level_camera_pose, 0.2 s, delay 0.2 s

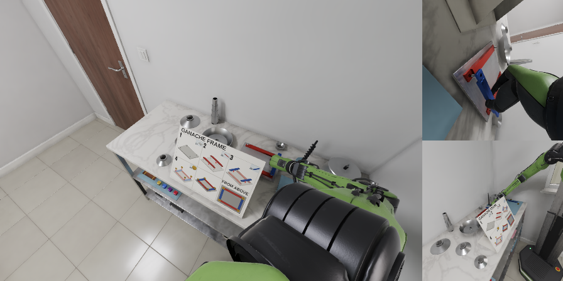R 355 758 510, 31 76 57, -88 -1 48, 7, tips 17 32 124, 16 61 126, 6 46 62, -10 43 56. Base. Head -38 48. Camera 805, 0 74 67, 100 0 0
R589690377531576557412499548007t500500500i500500500m500500500r500500500 B500500500 E500500

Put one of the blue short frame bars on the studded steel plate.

R589691378530577557412500548000t500516495i502484494
